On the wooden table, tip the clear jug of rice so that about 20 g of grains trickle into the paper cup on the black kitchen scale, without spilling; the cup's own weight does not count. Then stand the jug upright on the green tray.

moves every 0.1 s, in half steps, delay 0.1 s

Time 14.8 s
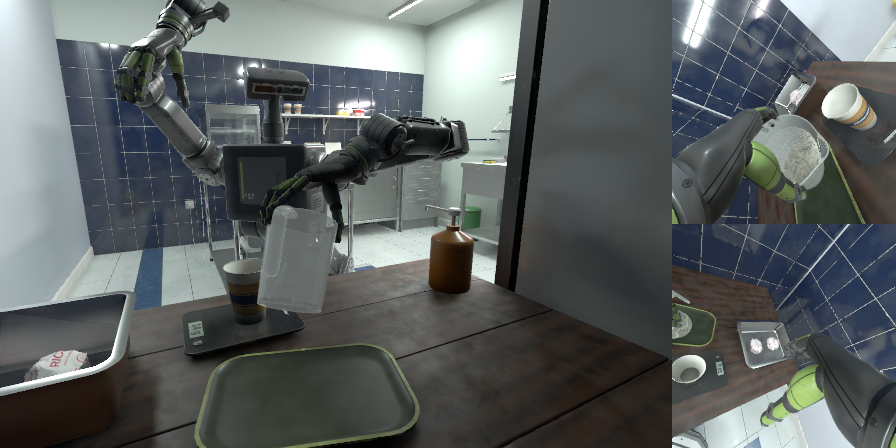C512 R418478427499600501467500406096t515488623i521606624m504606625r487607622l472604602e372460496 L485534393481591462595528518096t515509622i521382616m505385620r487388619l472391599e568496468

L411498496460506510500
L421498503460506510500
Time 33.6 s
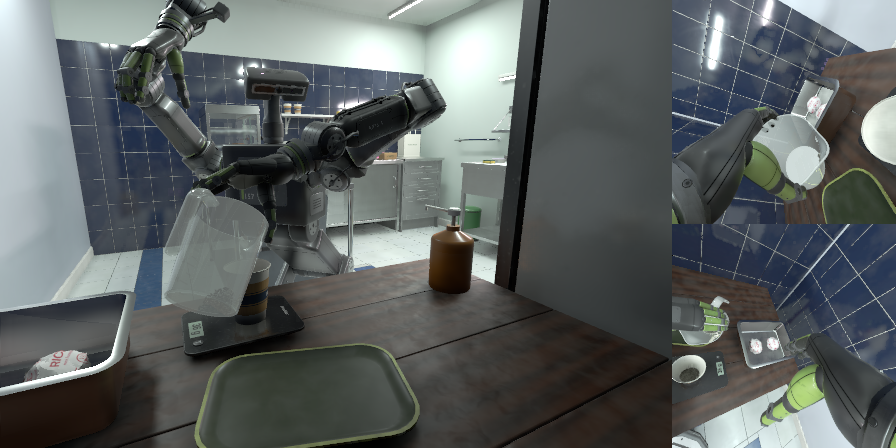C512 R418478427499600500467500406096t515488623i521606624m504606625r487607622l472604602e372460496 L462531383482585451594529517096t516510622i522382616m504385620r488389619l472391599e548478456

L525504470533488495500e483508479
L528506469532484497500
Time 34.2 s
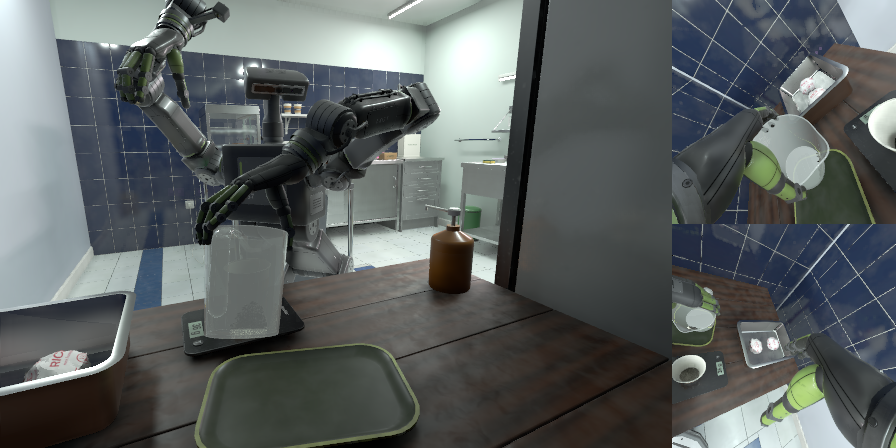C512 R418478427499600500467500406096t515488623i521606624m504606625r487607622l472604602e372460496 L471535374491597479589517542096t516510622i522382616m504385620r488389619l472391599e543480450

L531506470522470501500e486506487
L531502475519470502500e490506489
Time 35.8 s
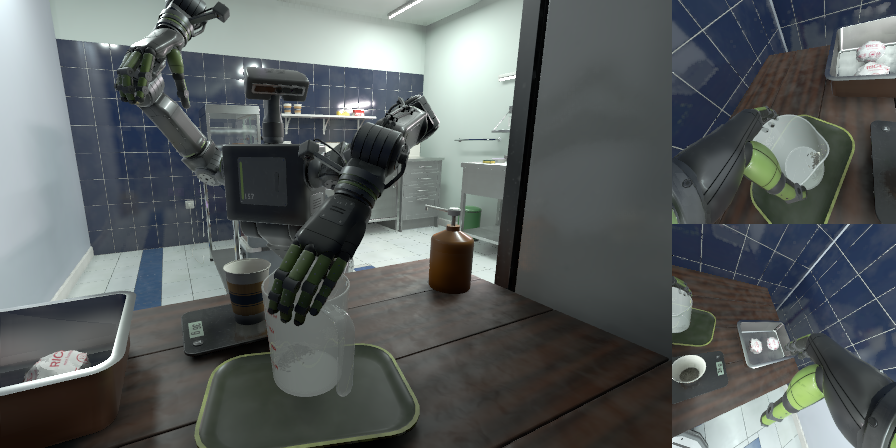C512 R418478427499600501467500406096t515488623i521606624m504606625r487607622l472604602e372460496 L491548363480597514544496590096t516510622i521382616m504385620r488389619l472391599e542487445

hold
hold
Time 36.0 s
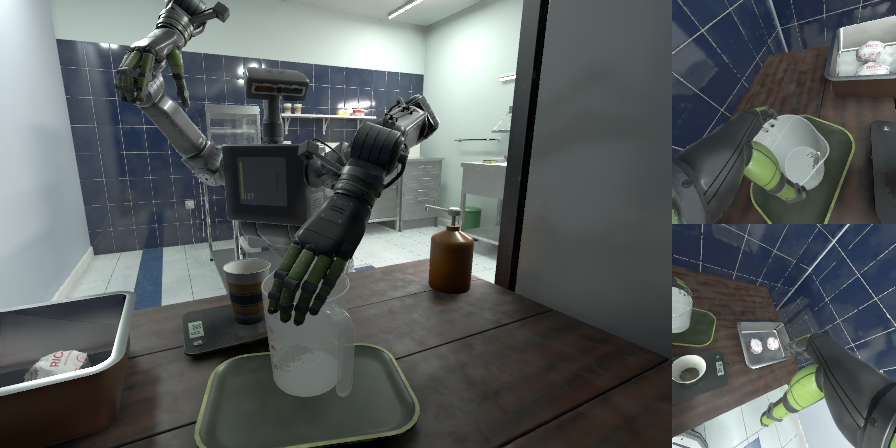C512 R418478427499600500467500406096t515488623i521606624m504606625r487607622l472604602e372460496 L491548363480597514544496589096t516510622i521382616m504385620r488389619l472391599e542487445

L499498502497500501500
L499502502497500503500
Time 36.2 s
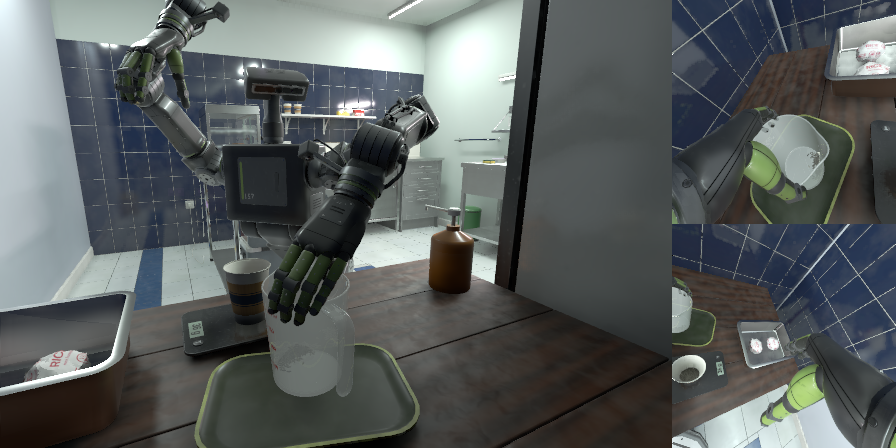C512 R418478427499600501467500406096t515488623i521606624m504606625r487607622l472604602e372460496 L491548363480597514544497590096t516510622i521382616m504385620r488389619l472391599e542487445

L500510504497500501500
L500518504496500498500
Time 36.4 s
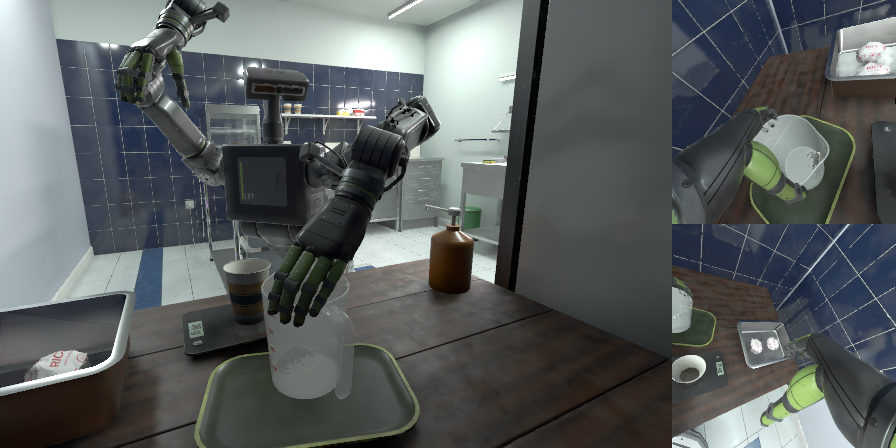C512 R418478427499600501467500406096t515488623i521606624m504606625r487607622l472604602e372460496 L491550363479597513545498589096t516510622i521382616m504385620r488389619l472391599e543488446

L499520502496500498500
L497520501
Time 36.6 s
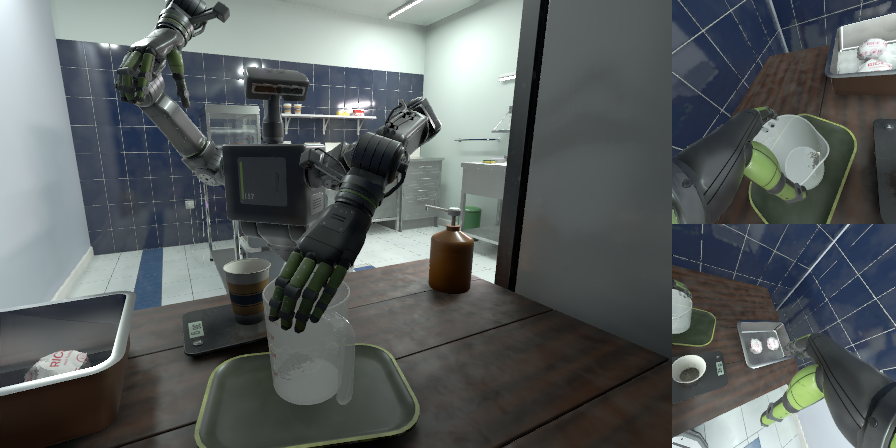C512 R418478427499600500467500406096t515488623i521606624m504606625r487607622l472604602e372460496 L491552363480597512545498589096t516510622i521382616m504385620r488389619l472391599e543488445

L497516501498500499500
L499512502
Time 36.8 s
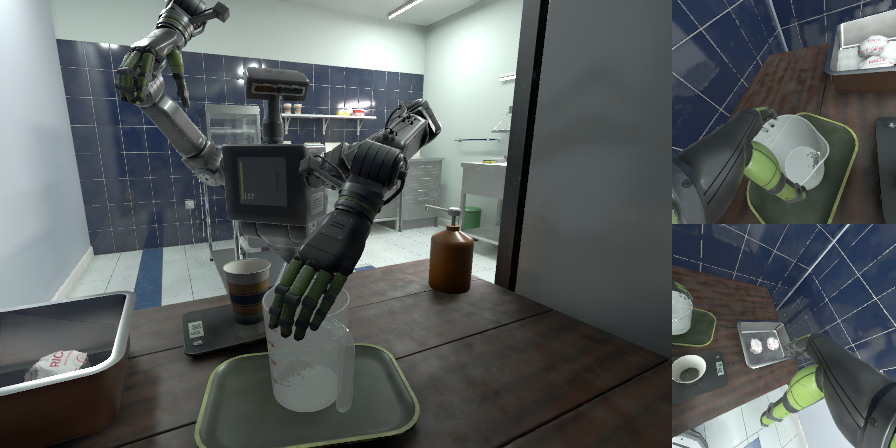C512 R418478427499600501467500406096t515488623i521606624m504606625r487607622l472604602e372460496 L491554363480597512545499589096t516510622i521382616m504385620r488389619l472391599e543489445

L499506502498500499500
L500506504
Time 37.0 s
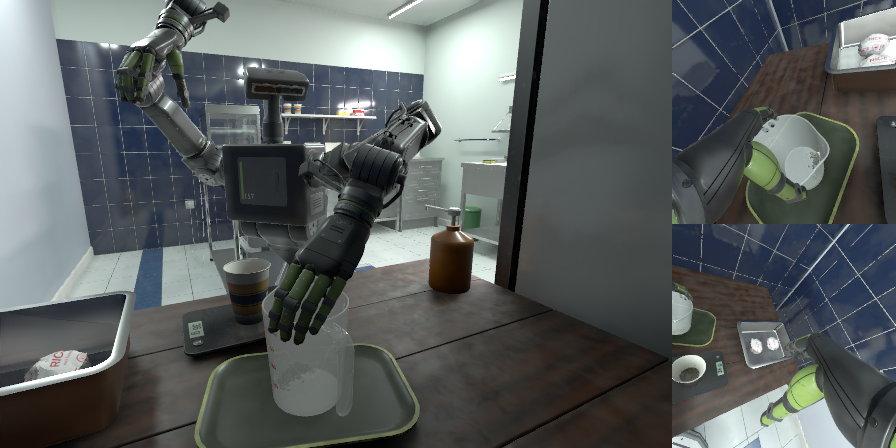C512 R418478427499600500467500406096t515488623i521606624m504606625r487607622l472604602e372460496 L491555363480597510545500589096t516510622i521382616m504385620r488389619l472391599e543489445

hold
L501506503
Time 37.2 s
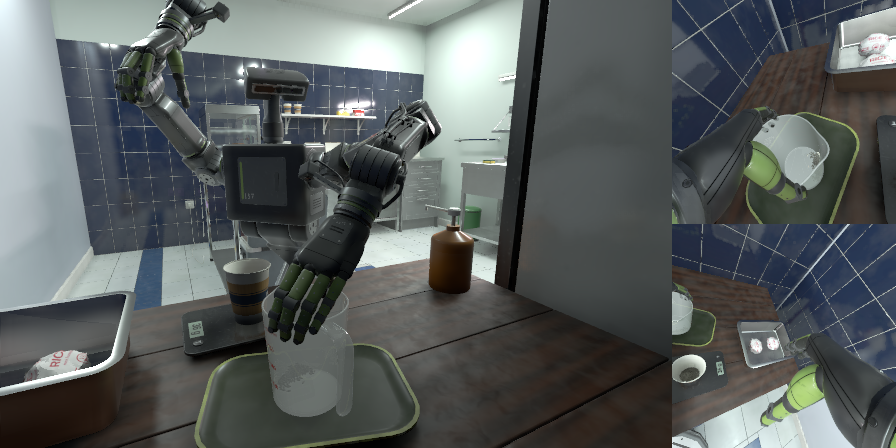C512 R418478427499600500467500406096t515488623i521606624m504606625r487607622l472604602e372460496 L491555363480597510545500589096t516510622i521382616m504385620r488389619l472391599e543490445

hold
hold
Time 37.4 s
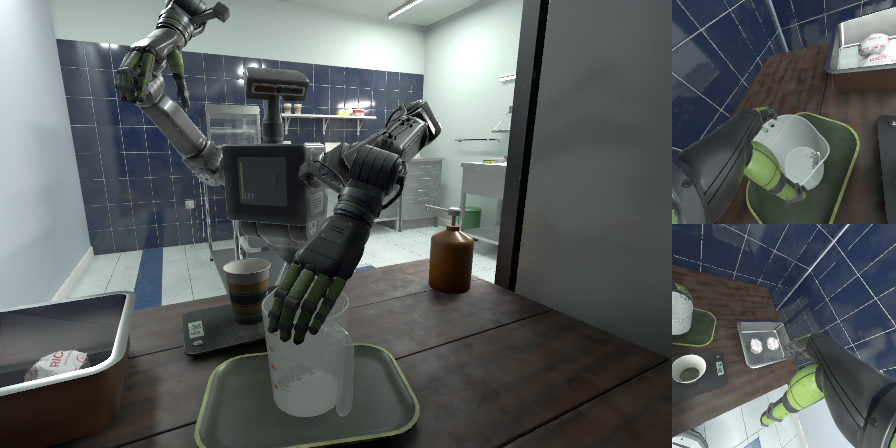C512 R418478427499600500467500406096t515488623i521606624m504606625r487607622l472604602e372460496 L491555363480597510545500589096t516510622i521382616m504385620r488389619l472391599e543490445

hold
hold
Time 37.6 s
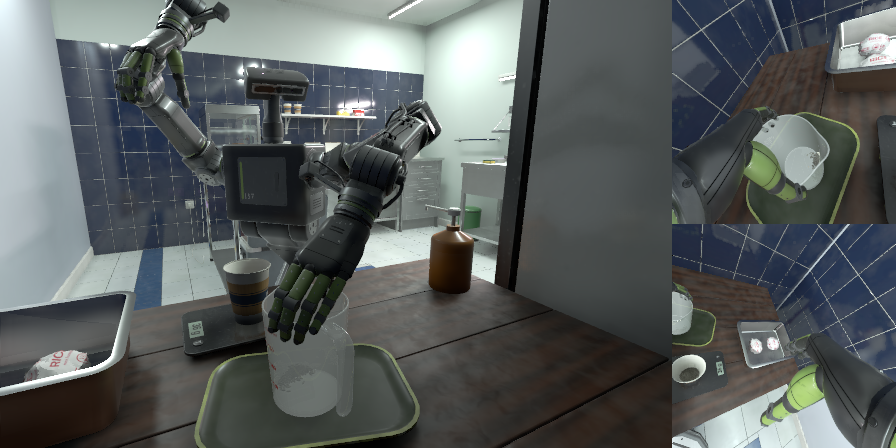C512 R418478427499600500467500406096t515488623i521606624m504606625r487607622l472604602e372460496 L491555363480597510545500589096t516510622i521382616m504385620r488389619l472391599e543490445

hold
L501500503t498469502i499520507m500517503
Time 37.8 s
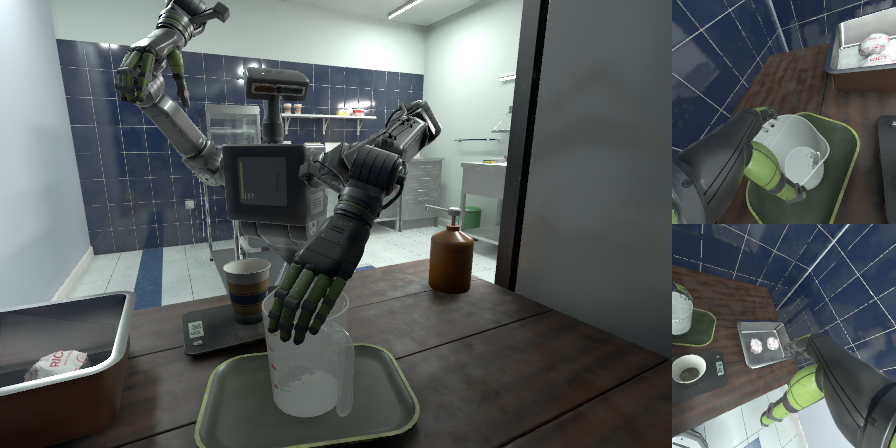C512 R418478427499600500467500406096t515488623i521606624m504606625r487607622l472604602e372460496 L491555363480597510545500589096t516510622i521382616m504385620r488389619l472391599e543490445

L500498504t499486502i500509504m500508502r501503501
L498496504t500501500i500499500m500499500r500499500
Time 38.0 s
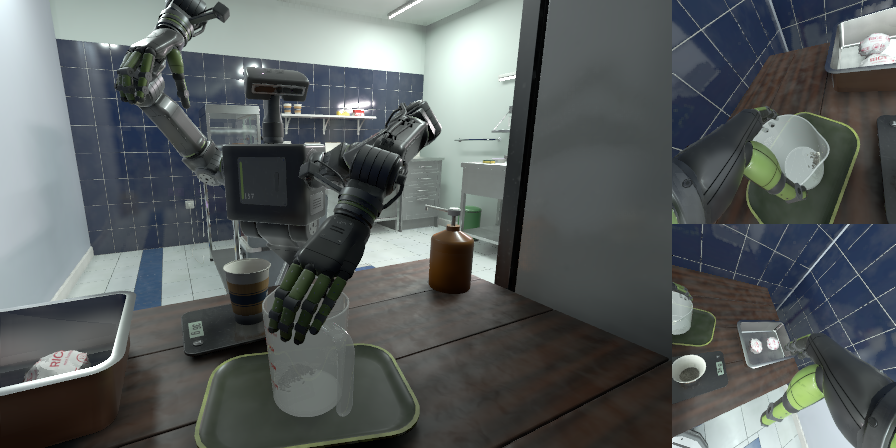C512 R418478427499600501467500406096t515488623i521606624m504606625r487607622l472604602e372460496 L491555363480597510545500589096t516510622i521382616m504385620r488389619l472391599e543490445

Lt500503498i500498498m500498498r500497498l500497498
Lt500504498i500497497m500496497r500496497l500495496
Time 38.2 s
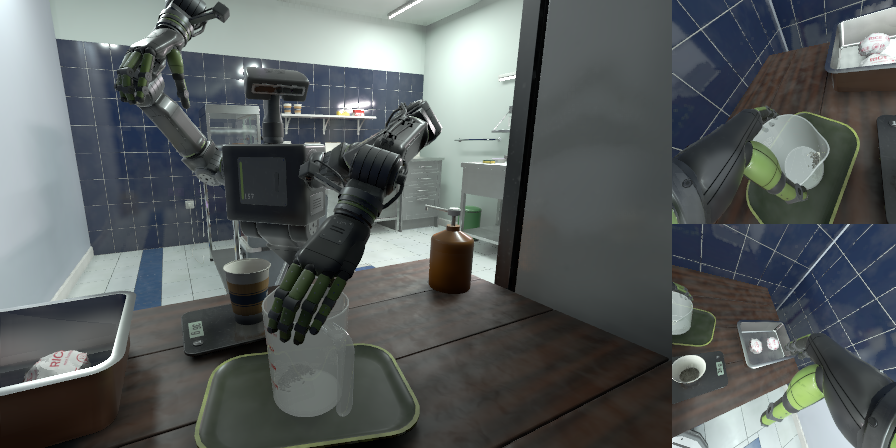C512 R418478427499600501467500406096t515488623i521606624m504606625r487607622l472604602e372460496 L491555363480597510545500589096t516512622i522380615m504383620r488387618l472390598e543489445

Lt499511495i500492493m500490491r500489492l499488488
L498486504t503524483i500492493m500488490r500486490l498486485
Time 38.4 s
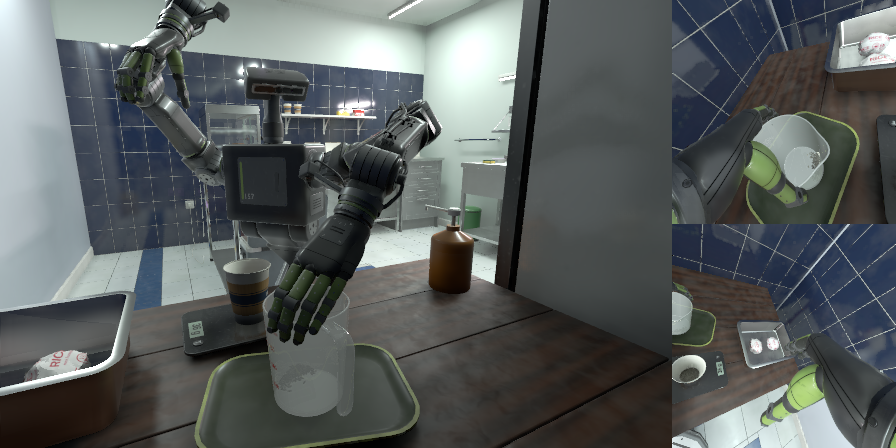C512 R418478427499600501467500406096t515488623i521606624m504606625r487607622l472604602e372460496 L491555363480597511545499589096t516514620i522378613m504381618r488385616l472387596e543489445

L498474504t499519487i499494496m500491492
L499456506r500492494l498494493
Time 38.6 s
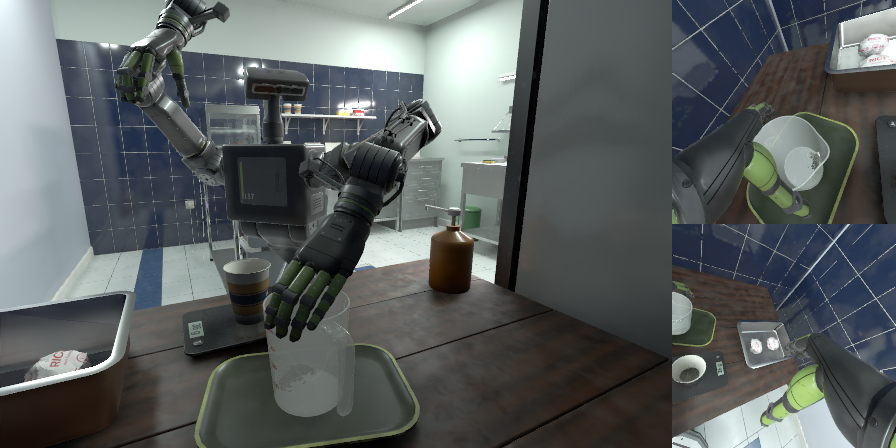C512 R418478427499600501467500406096t515488623i521606624m504606625r487607622l472604602e372460496 L491554363480597511545499589096t517530613i522372608m504372610r488375609l470378587e543489445

L497440512t500504496
L494420526
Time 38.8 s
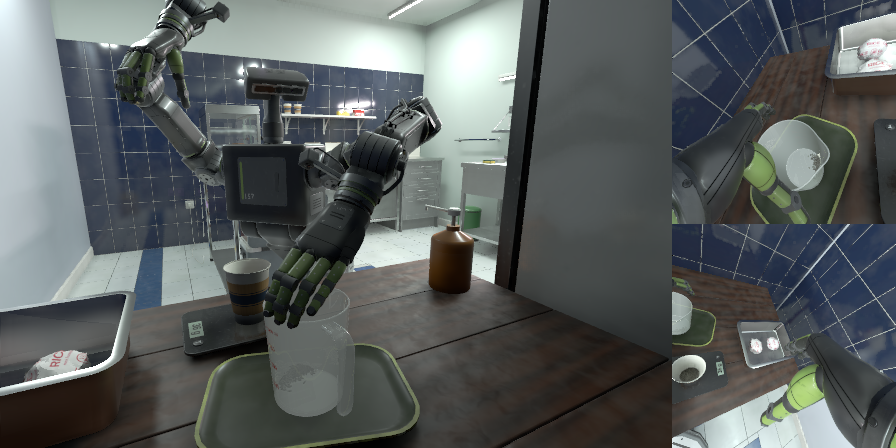C512 R418478427499600501467500406096t515488623i521606624m504606625r487607622l472604602e372460496 L491547364480597511545499590096t515536607i521371607m504370608r487370605l469375583e544486447

L492410540t500501499e508454535
L491414549i500500499
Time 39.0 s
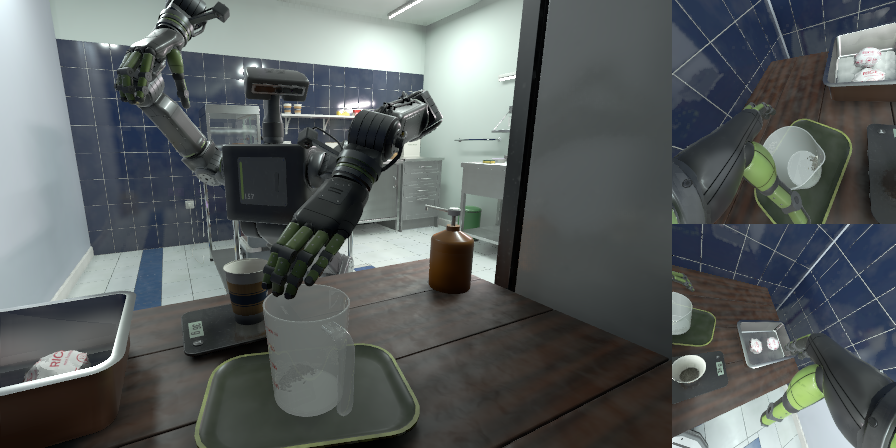C512 R418478427499600501467500406096t515488623i521606624m504606625r487607622l472604602e372460496 L491538368480597510544500590096t515536607i521371608m504370608r487369605l469375583e545481451

L489428548
L494450537
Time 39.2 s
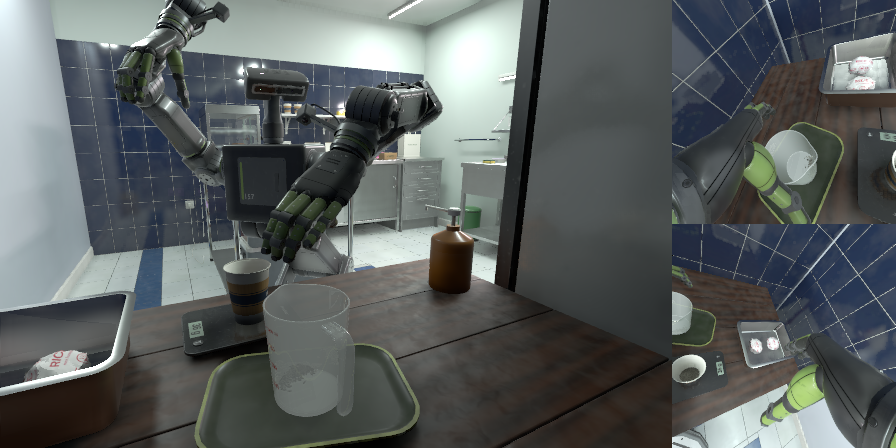C512 R418478427499600500467500406096t515488623i521606624m504606625r487607622l472604602e372460496 L489530373480597510544500590096t515536606i521371607m504370608r487369605l469374583e546477455

L495470524
L497486512
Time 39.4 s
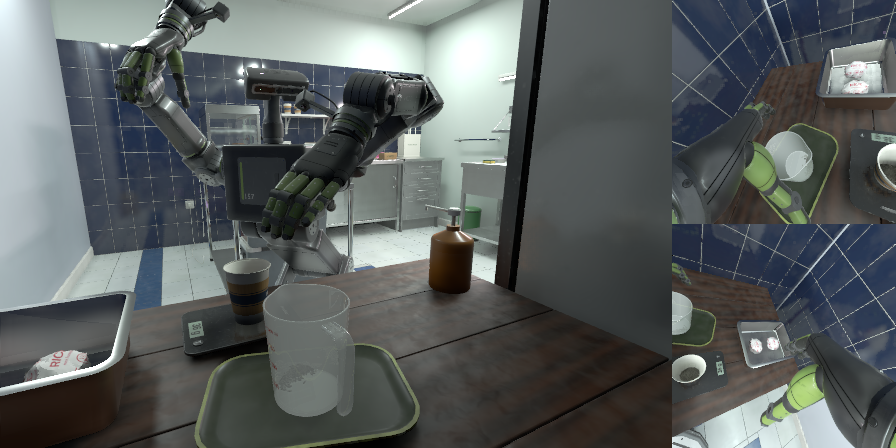C512 R418478427499600500467500406096t515488623i521606624m504606625r487607622l472604602e372460496 L489527375480597510544500590096t515537606i521371607m504370608r487369605l469374583e547476456

L497494505
hold
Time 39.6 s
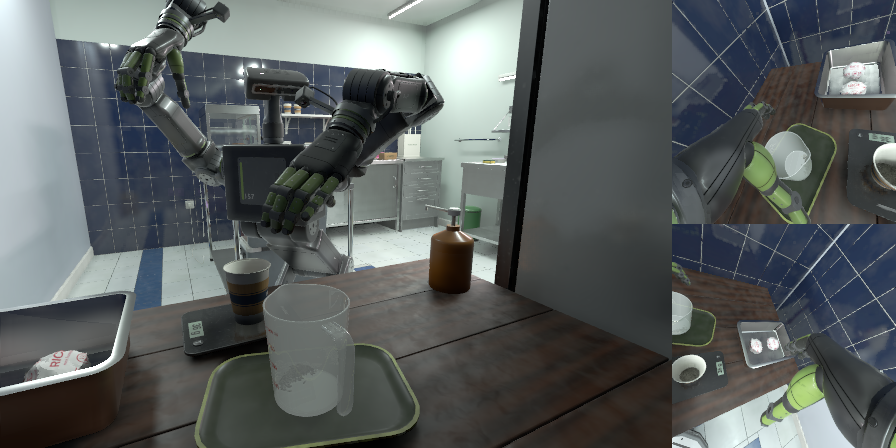C512 R418478427499600501467500406096t515488623i521606624m504606625r487607622l472604602e372460496 L489526376480597511544499590096t515537606i521371607m504370608r487369605l469374583e547475457

hold
hold
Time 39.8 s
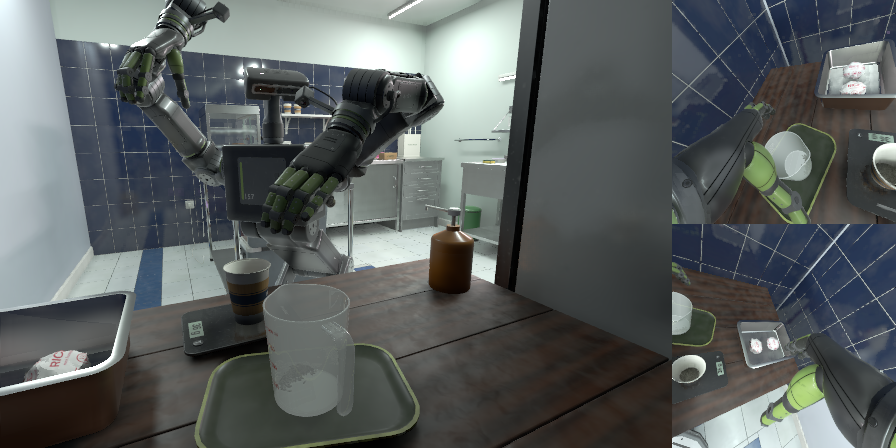C512 R418478427499600501467500406096t515488623i521606624m504606625r487607622l472604602e372460496 L489526376480597511544499590096t515537606i521371607m504370608r487369605l469374583e547475457

hold
hold
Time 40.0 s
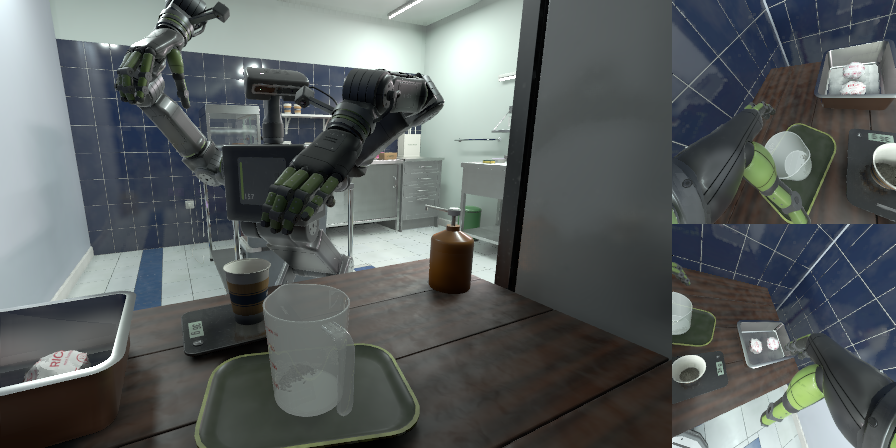C512 R418478427499600501467500406096t515488623i521606624m504606625r487607622l472604602e372460496 L489526376480597511545499590096t515537606i521371607m504370608r487369605l469374583e547475457

hold
hold
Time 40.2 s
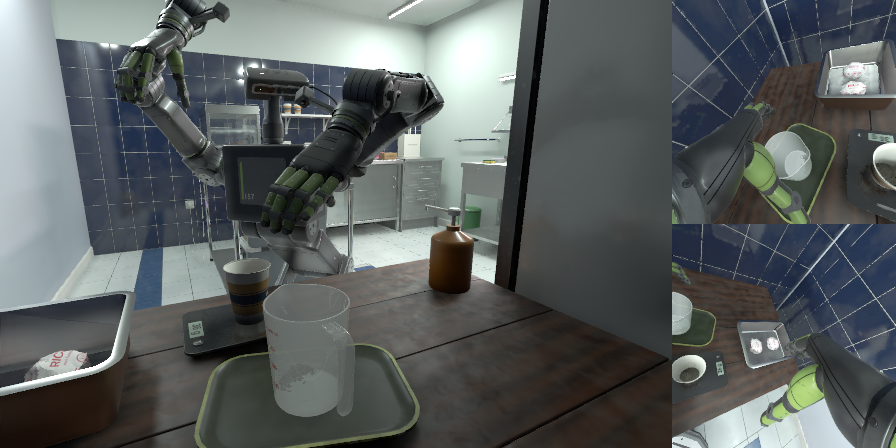C512 R418478427499600501467500406096t515488623i521606624m504606625r487607622l472604602e372460496 L489526376480597511545499590096t515537606i521371607m504370608r487369605l469374583e547475457

done
